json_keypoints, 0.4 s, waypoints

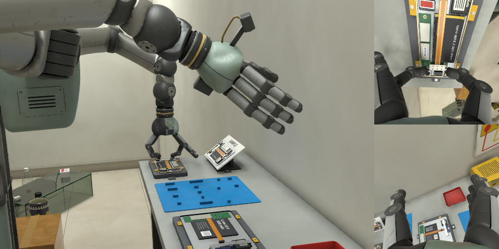R 440 -485 1189, 86 -9 -50, -29 -90 -33, 126, tips 0 -75 145, 23 74 147, 0 74 147, -23 74 147. L 419 286 879, -2 1 -100, -99 10 2, 33, tips 0 27 129, 23 -101 131, 0 -24 131, -23 -101 131. Base. Camera 82 -1180 1298, 27 94 -20, 96 -28 -4
{"right": {"points": [337.1, -474.1, 1249.0, 461.3, -419.4, 1212.6, 419.4, -551.0, 1165.1], "thumb": [0.0, -75.3, 145.1], "index": [23.0, 73.6, 146.7], "middle": [0.0, 73.6, 146.7], "ring": [-23.0, 73.6, 146.7]}, "left": {"points": [421.4, 284.2, 998.7, 392.4, 288.3, 879.4, 444.9, 282.9, 878.1], "thumb": [0.0, 26.5, 129.2], "index": [23.0, -100.6, 131.0], "middle": [0.0, -24.0, 130.9], "ring": [-23.0, -100.9, 130.8]}, "base": [0.0, 0.0, 0.000]}

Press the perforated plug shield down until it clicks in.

{"right": {"points": [337.3, -473.9, 1248.9, 461.5, -419.2, 1212.6, 419.6, -550.9, 1165.1]}, "left": {"points": [421.6, 284.2, 998.8, 394.9, 288.0, 879.5, 442.7, 283.2, 878.3], "thumb": [0.0, 22.5, 129.2], "index": [23.0, -102.6, 129.1], "middle": [0.0, -21.0, 130.9], "ring": [-23.0, -102.8, 128.6]}, "base": [0.0, 0.1, 0.000]}
